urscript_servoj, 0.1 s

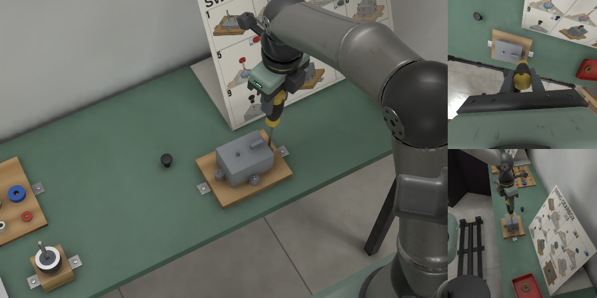R joints -34 12 -34 117 10 54 156, 451 32 213, 0 2 -100, 33 -94 -2, 31. Torso joints 505. Camera -165 480 1331, 44 -25 -86, -47 -88 1
servoj([-0.5911, 0.2044, -0.5856, 2.0452, 0.1682, 0.9358, 2.7210])
rq_move(182)
set_torso([0.505])

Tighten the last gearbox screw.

servoj([-0.5911, 0.2083, -0.5864, 2.0526, 0.1748, 0.9203, 2.7331])
rq_move(197)
